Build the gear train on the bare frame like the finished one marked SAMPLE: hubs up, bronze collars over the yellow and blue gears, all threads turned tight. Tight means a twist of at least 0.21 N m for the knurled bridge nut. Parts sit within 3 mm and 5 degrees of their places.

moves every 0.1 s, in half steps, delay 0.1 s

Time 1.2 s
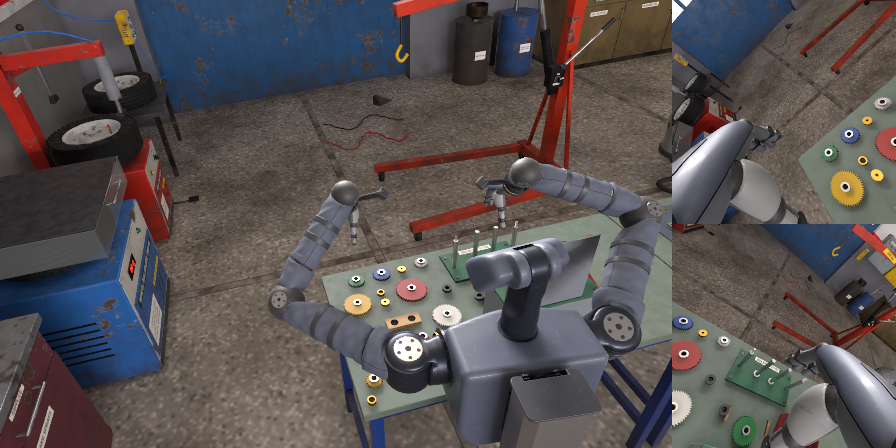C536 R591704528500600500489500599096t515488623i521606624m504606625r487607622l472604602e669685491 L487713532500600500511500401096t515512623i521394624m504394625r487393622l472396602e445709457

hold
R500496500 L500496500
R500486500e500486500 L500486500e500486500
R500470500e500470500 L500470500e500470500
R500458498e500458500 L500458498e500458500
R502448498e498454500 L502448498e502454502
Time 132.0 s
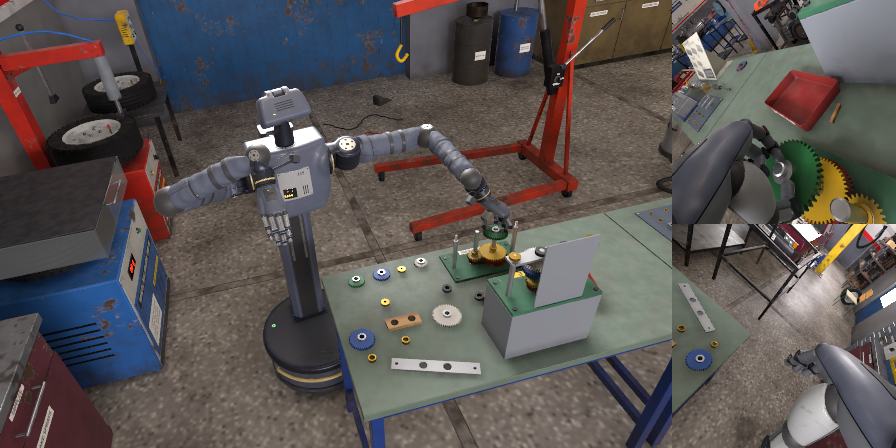C536 R438702524500600500534500406096t515488623i521606624m504606625r487607622l472604602e353683543 L614771589499600494408501538012t518472607i518435608m506455563r489457556l478459551e564714677

L498526502479500508500
L498526502480500510500
L498528502480500510500
L498530502479500508500
L498530502483500505500
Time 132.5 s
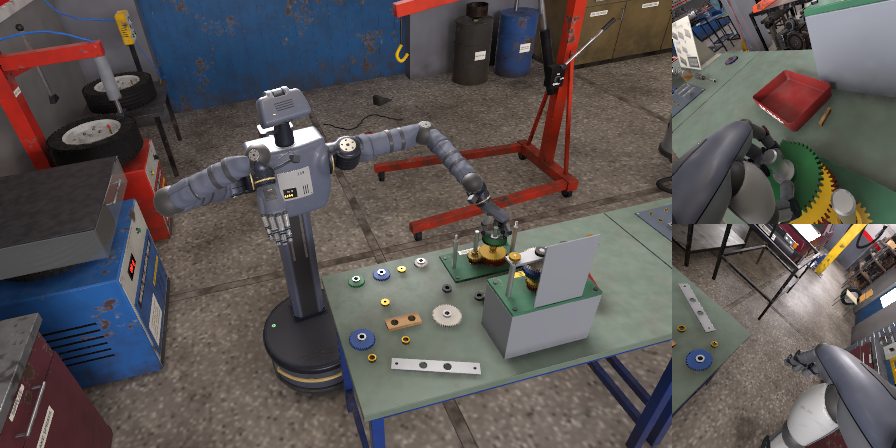C536 R438702524500600500534500406096t515488623i521606624m504606625r487607622l472604602e353683543 L614779588490596475407501538012t517472607i518435608m506455563r489457556l478459551e562713681

L498526502489500504500
L498520502
L498514500
L498506500
hold
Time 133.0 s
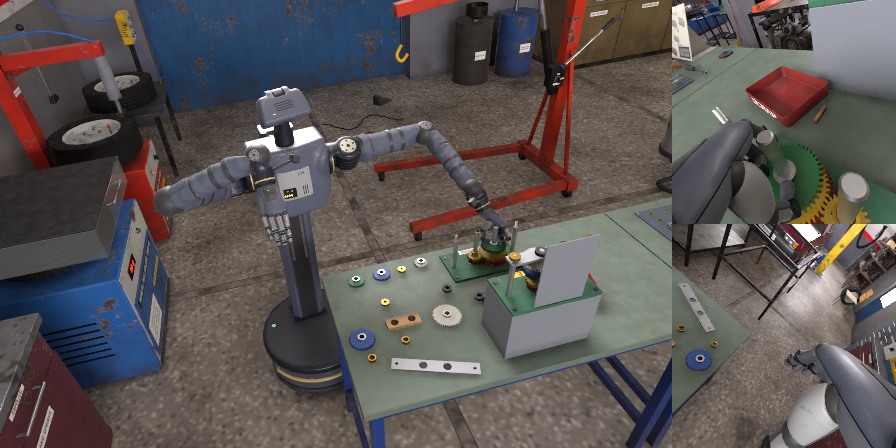C536 R438702524500600500534500406096t515488623i521606624m504606625r487607622l472604602e353683543 L614785588487593467407501538012t517472607i518435608m506455563r489457556l478459551e562713681

hold
hold
L498500500t501481491i504519488
L498498500t500493498i501507497
Lt500501500i500499500
L498496500t500503500i500498500
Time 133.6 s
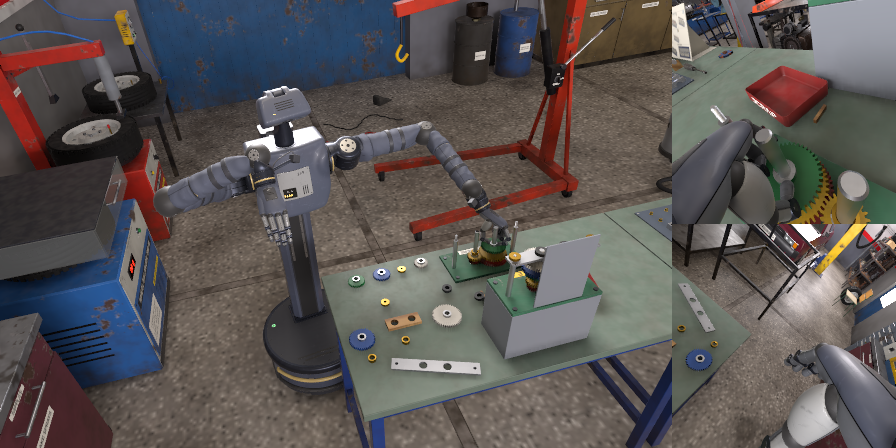C536 R438702524500600500534500406096t515488623i521606624m504606625r487607622l472604602e353683543 L614786588487593467407501538012t517472607i517435608m506455563r489457556l478459551e562713681

Lt500504501i500497500
L500496502t500505501i500496500
L500488500t500504499i500494499m500501505r500502504l501501504
L500472500i500496499m500502507r500501504l500501503
L500446500i500499499m500502508r500502507l501502506
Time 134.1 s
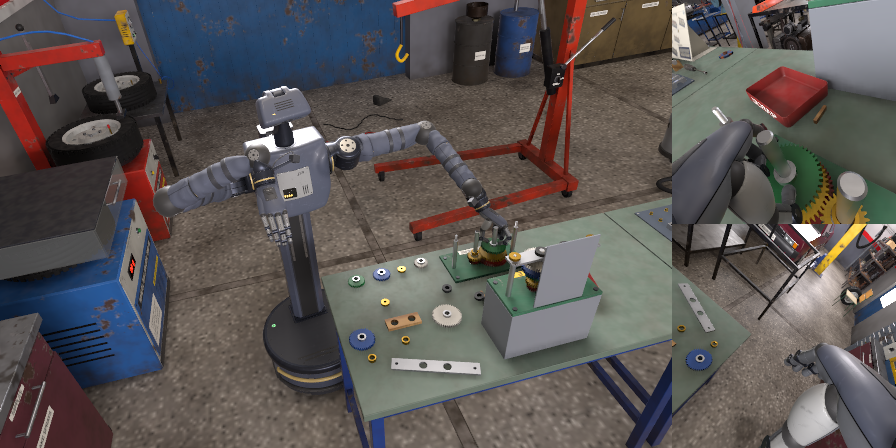C536 R437702524500600500534500406096t515488623i521606624m504606625r487607622l472604602e353683543 L614784588488593467407501538020t517477608i517429608m506456564r489457556l478459551e562713681

L496422501m500500506r500500504l500501503
L484410503m500499504r500500504l500500503
L466412505r500500502l500500502e488492533
L436436508500508502500r500500502
L411464511500518502500m500500501
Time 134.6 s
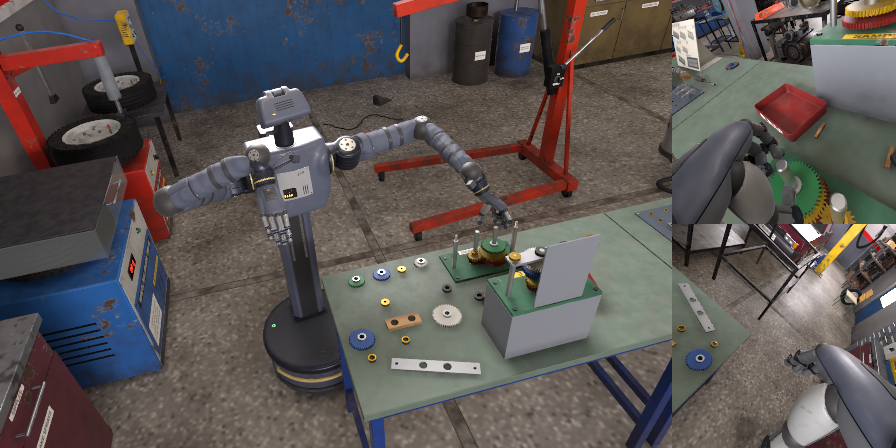C536 R437702524500600500534500406096t515488623i521606624m504606625r487607622l472604602e353683543 L610765589488593467407501538021t517478606i517428608m506457573r490459564l478460557e560710687

L396488512500524502500r500500501l501500501
L394498508498526502500r500501501l501500501
L393508505498530502500l501500501
L394514502501534504500r500501501
L396516498501536504500
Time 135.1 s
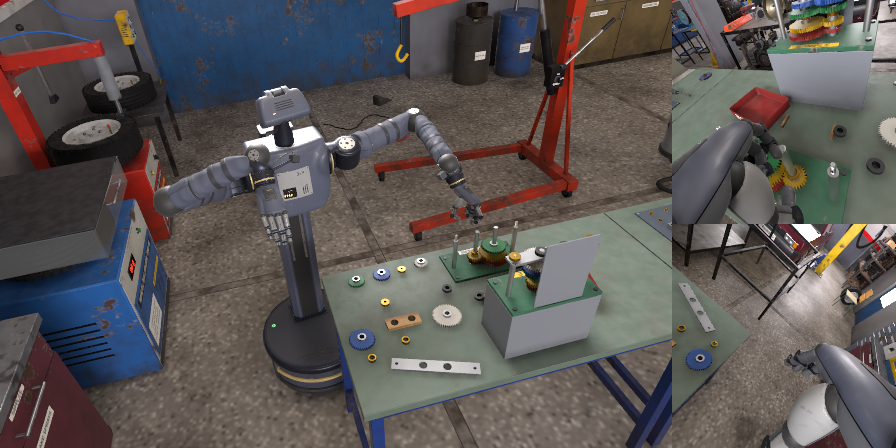C536 R437702524500600500534500406096t515488623i521606624m504606625r487607622l472604602e353683543 L584760591480593469417501556021t517478606i517428608m506457574r490459565l479461559e554706698

L397518496499538504500e494504509
L399520495499538504500
L402520490499538504500
L406524488499538504500
L408524485499536504500
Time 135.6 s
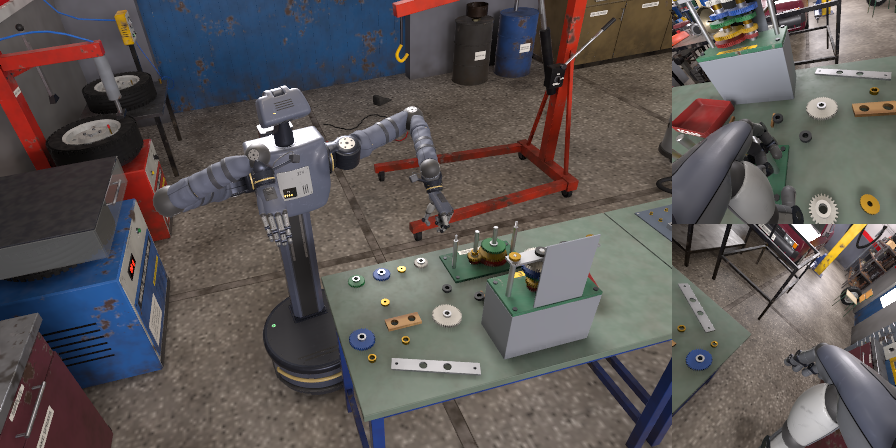C536 R437702524500600500534500406096t515488623i521606624m504606625r487607622l472604602e353683543 L556765590469592478441499581021t517478606i517428608m506457574r490460566l479461559e552705700

L407526483498536502500
L409528483498538502500
L408528479498538502500
L406530478501536504500
L405534474501536504500
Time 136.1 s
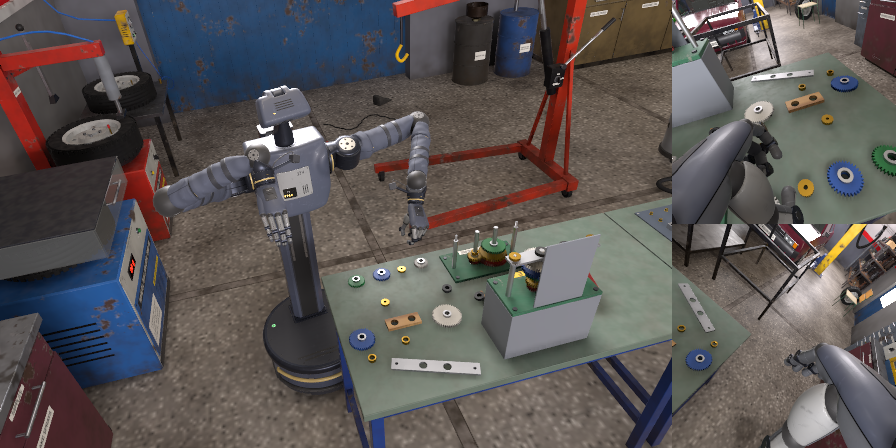C536 R437702524500600500534500406096t515488623i521606624m504606625r487607622l472604602e353683543 L530772586461591490473499596021t517478606i517428608m506457574r490460566l479461559e558708691

L404536470498536502500
L406538467498534502500
L406540467498532502500
L408544467498528502500
L414548466498524502500e506548403
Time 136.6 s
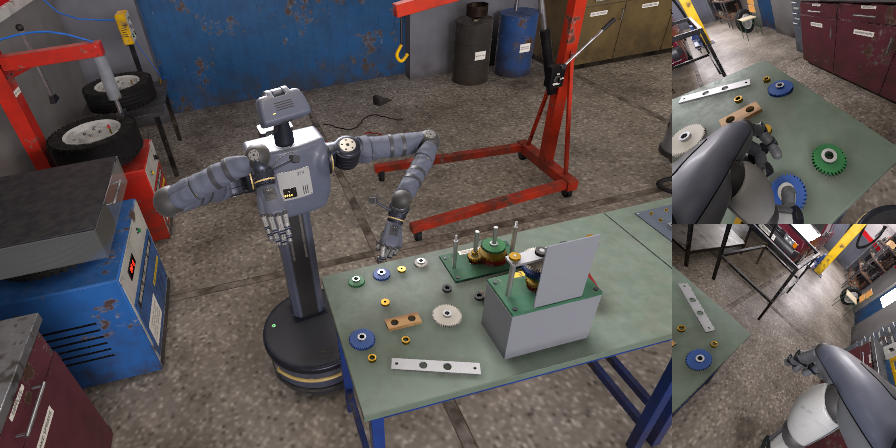C536 R437702524500600500534500406096t515488623i521606624m504606625r487607622l472604602e353683543 L505782578457590503505499600021t517478606i517428608m506457574r490460566l479461559e565720669

L424552468500520500500
L437552471500514500500
L460542483
L482530493498502500500
L496514499
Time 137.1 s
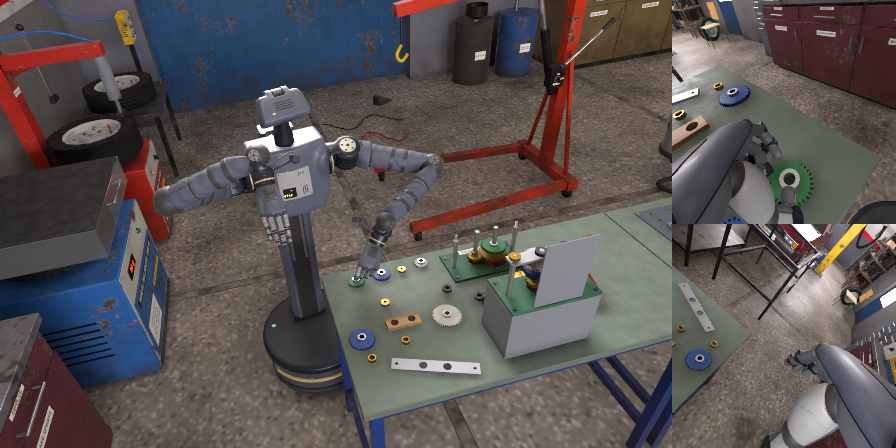C536 R437702524500600500534500406096t515488623i521606624m504606625r487607622l472604602e353683543 L486796571457590510521499598021t517478606i517428608m506457574r490460566l479461559e565732647

L498504502
hold
L500500500
hold
hold
L502500500
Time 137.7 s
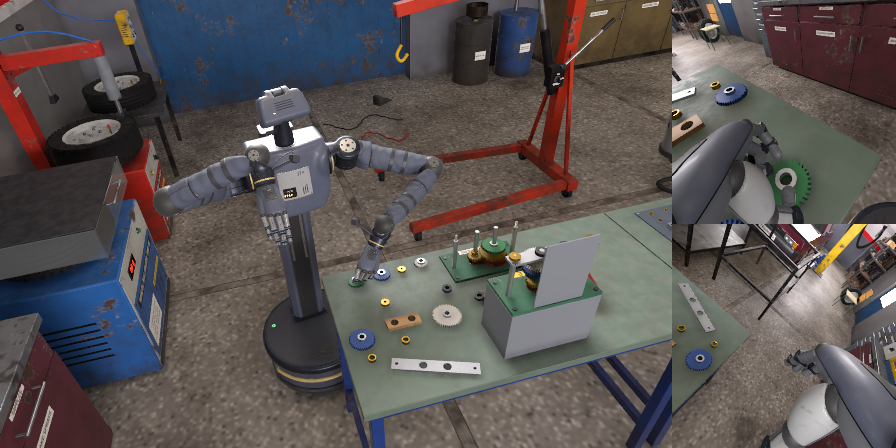C536 R437702524500600500534500406096t515488623i521606624m504606625r487607622l472604602e353683543 L485798570458590509521500598021t517478606i517428608m506457574r490460566l479461559e564734647

hold
L502500500
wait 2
L500500500
L500504500
L500510500
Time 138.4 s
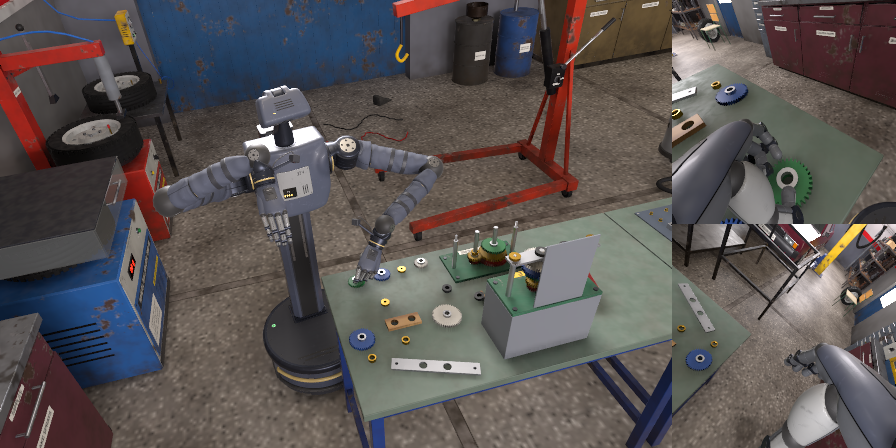C536 R437702524500600500534500406096t515488623i521606624m504606625r487607622l472604602e353683543 L486798570458590509521500598021t517478606i517428608m506457574r490460566l479461559e564734647

L500518500
L500524500
L500522500
L500516500
L500510500
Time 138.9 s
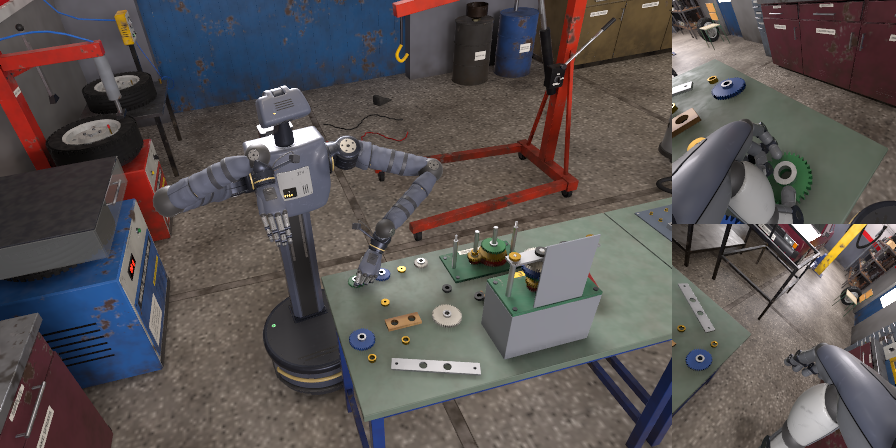C536 R437702524500600500534500406096t515488623i521606624m504606625r487607622l472604602e353683543 L486803570457590509522500598021t517478606i517428608m506457574r490460566l479461559e564736646

L500506500
Li499500500
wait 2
Lt500492501i501508501
Lt500488501i501511501
Lt500489500i501511500
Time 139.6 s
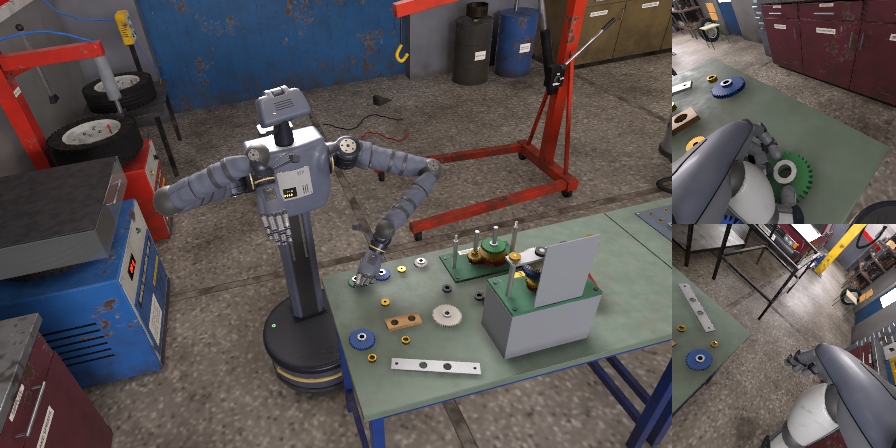C536 R437702524500600500534500406096t515488623i521606624m504606625r487607622l472604602e353683543 L486803570458590509522500598020t517478606i517430607m506457574r490460566l479461559e563736646

Lt499498501i500501500
L500506500t499499498i501504497m500500499r500500499
Lt500495496i502509495m500500497r500500497l500500497
Lt500491496i502512494
Lm500500497r500500497l501500497
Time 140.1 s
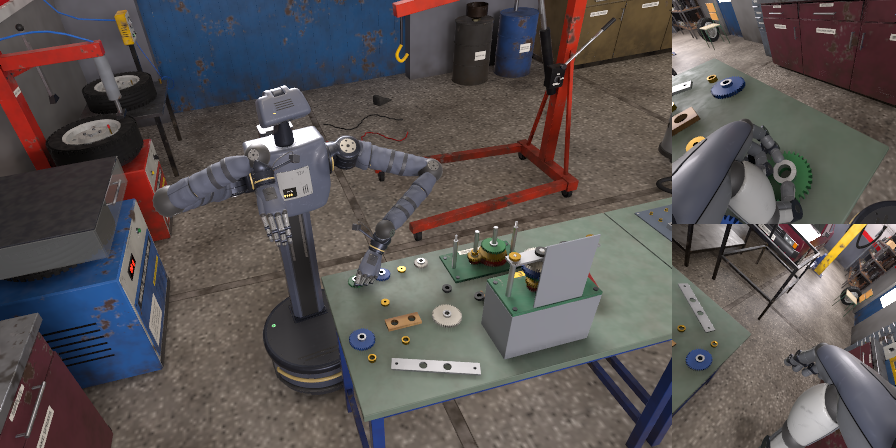C536 R437702524500600500534500406096t515488623i521606624m504606625r487607622l472604602e353683543 L486803570458590509521500598012t518473606i518435607m506457573r490460565l479461559e563736646

Lm500500497r500500497l501499498
Lt500491496m500500497l501499498
Lm500500497r500500497l500500498
Lm500500497r500499497l500500498
hold
Lm500500497r500499497l500499498
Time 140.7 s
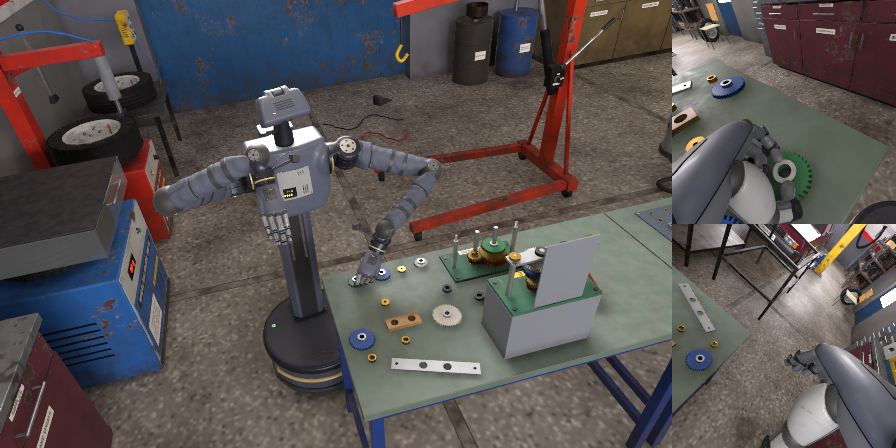C536 R437702524500600500534500406096t515488623i521606624m504606625r487607622l472604602e353683543 L486803570457590509522500598012t518473606i517435608m506456567r490460559l479460554e563736646

hold
hold
Lm500499498r500499499l500499499
hold
hold
Lr500499499
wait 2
L504496501
L508488500
L521474502500498502500t499493496i502510495r500499500
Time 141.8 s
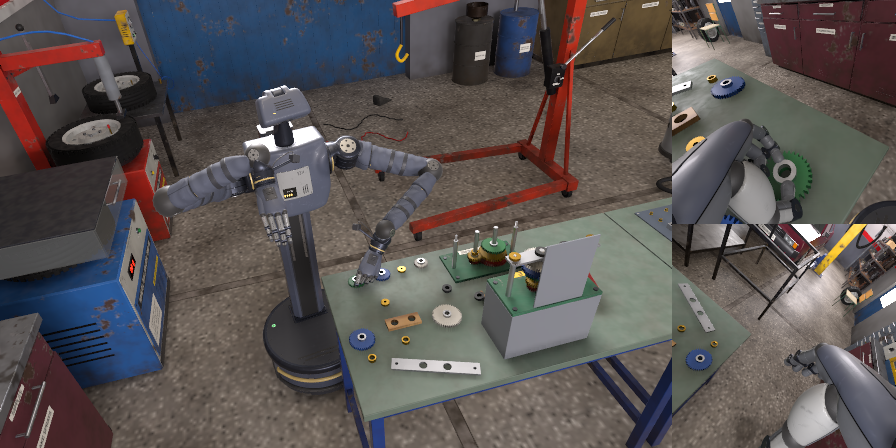C536 R437702524500600500534500406096t515488623i521606624m504606625r487607622l472604602e353683543 L486803570458590509522500598012t518473606i517435608m506455563r490458556l478458551e564736646

L538460505500496502500t499492496i502511495
L561446509500490500500t499493496i502510495
L578438511500480500500t500492496i502511494
L588440511500472500500t500491496i502512494
L592442513500468500500
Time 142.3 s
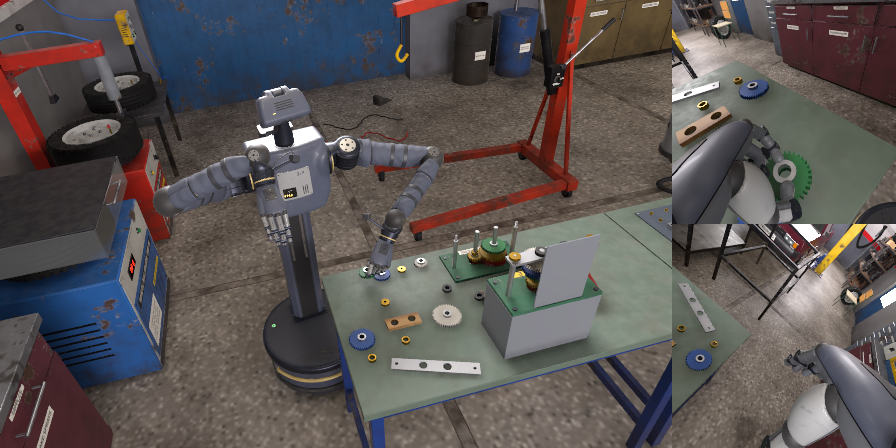C536 R437702524500600500534500406096t515488623i521606624m504606625r487607622l472604602e353683543 L499792572456590506513500599012t518473606i517435608m506455563r490457556l478458551e566726657

L590446513500466500500
L588448511500464500500
L584454512500462500500
L580456513500462500500
L578458511500462500500
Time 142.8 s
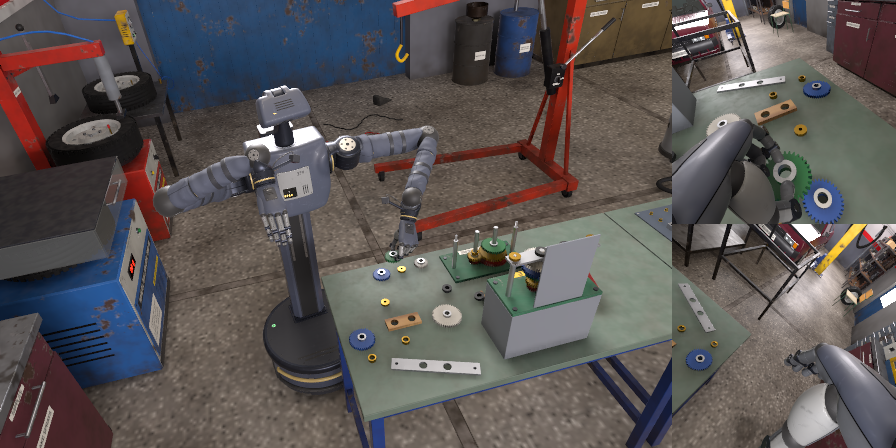C536 R437702524500600500534500406096t515488623i521606624m504606625r487607622l472604602e353683543 L523778575457590491480500598012t518473607i517435608m506455563r490457556l478458551e564715677

L578460511500462500500
L578462511500462500500
L578464511500464500500e486494533
L578464511502464500500
L580464511500462500500
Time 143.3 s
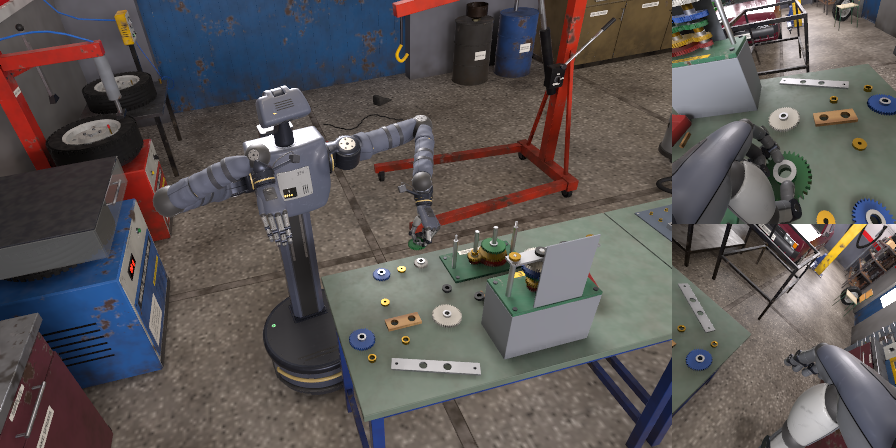C536 R437702524500600500534500406096t515488623i521606624m504606625r487607622l472604602e353683543 L545768577462590477447500585012t518473607i517435608m506455563r490457556l478458551e559710689

L582466513500462500500
L586466512500462500500
L590466513502462500500
L596468512500464498500
L600474511500466498500
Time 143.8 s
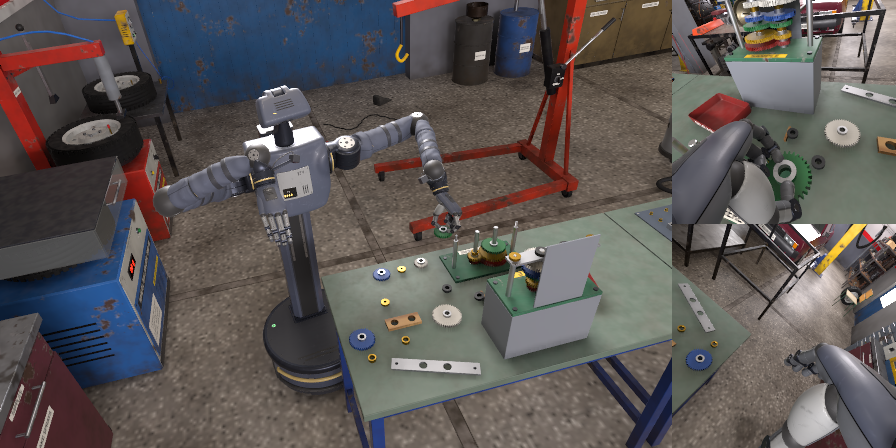C536 R437702524500600500534500406096t515488623i521606624m504606625r487607622l472604602e353683543 L568759580472590465421499561012t518473607i517435608m506455563r490457556l478458551e557709693

L600482513500468500500
L592500513500476500500
L580518511500482500500
L550526507
L521526502
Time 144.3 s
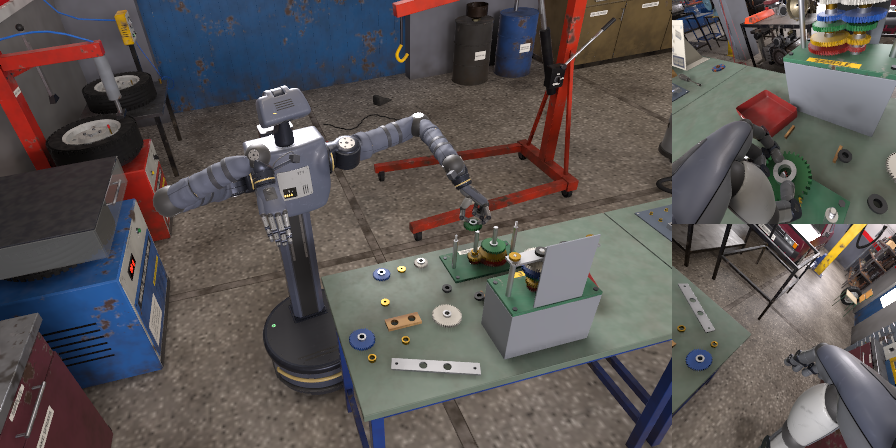C536 R438702524500600500534500406096t515488623i521606624m504606625r487607622l472604602e353683543 L594757583482589459408499539012t518473607i517435608m506455563r490457556l478458551e558709691

L502514500
hold
L498498502502498498500
hold
L498498500500500500500
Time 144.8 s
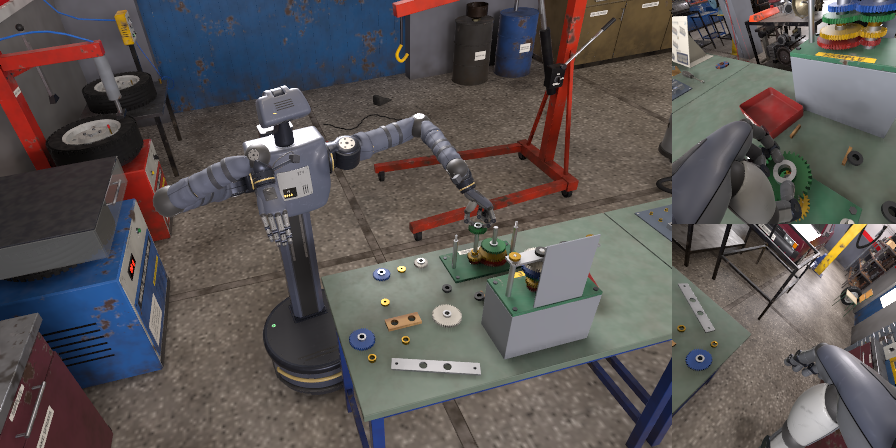C536 R437702524500600500534500406096t515488623i521606624m504606625r487607622l472604602e353683543 L597760584483590459407500538012t517473607i517435608m506455563r490457556l478458551e558709690

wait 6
L498498500
hold
hold
hold
L500500502498500500500
L500502502496500501500
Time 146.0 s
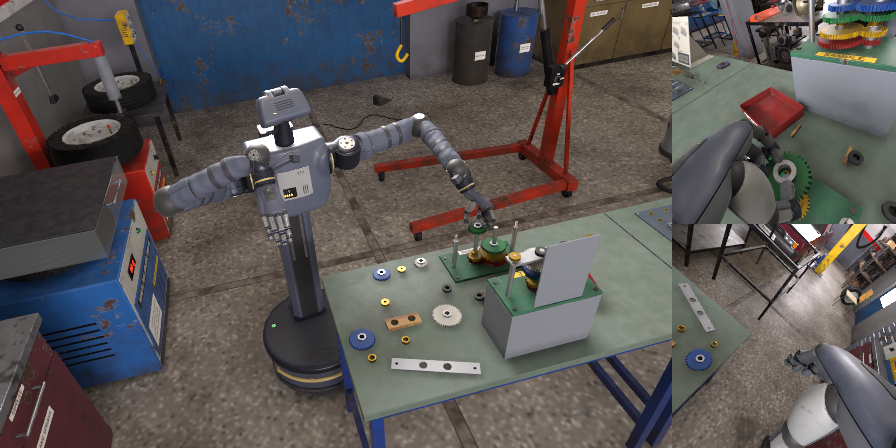C536 R438702524500600500534500406096t515488623i521606624m504606625r487607622l472604602e353683543 L596760584483590459407500538012t517473607i517435608m506455563r490457556l478458551e558709690

L500504500496500503500
L500506500496500503500
L500508500
L500508500t501491495
L498508500
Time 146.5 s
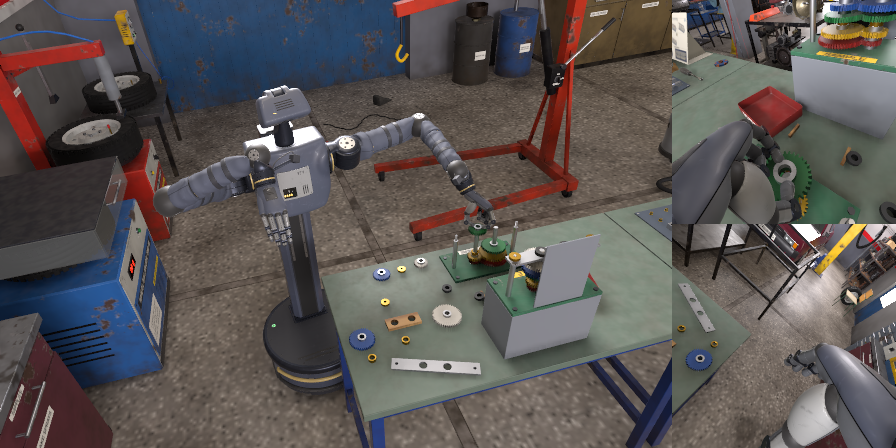C536 R438702524500600500534500406096t515488623i521606624m504606625r487607622l472604602e353683543 L597762584482588457407499538012t517473607i517435608m506455563r490457556l478458551e558709691

L498508500
L498506500
L500506500
L500504500
hold
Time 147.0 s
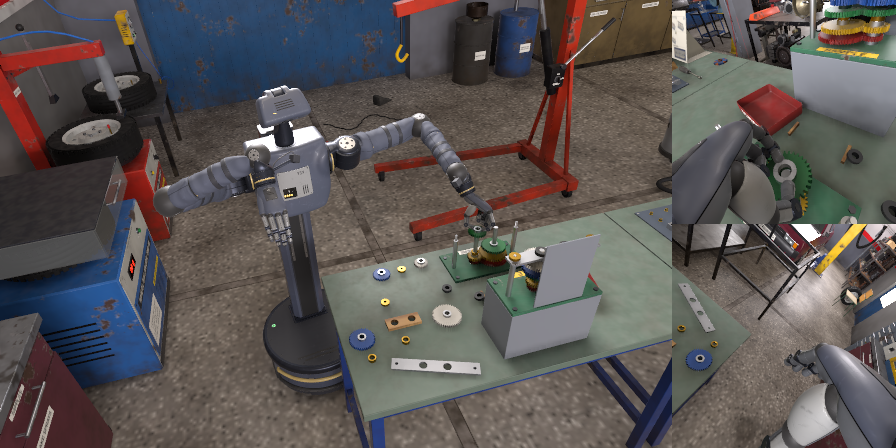C536 R438702524500600500534500406096t515488623i521606624m504606625r487607622l472604602e353683543 L597765584482588457407499538012t518472606i517435608m506455563r490457556l478458551e558709690

hold
L498508500
L498520500
L500538500
L500552500
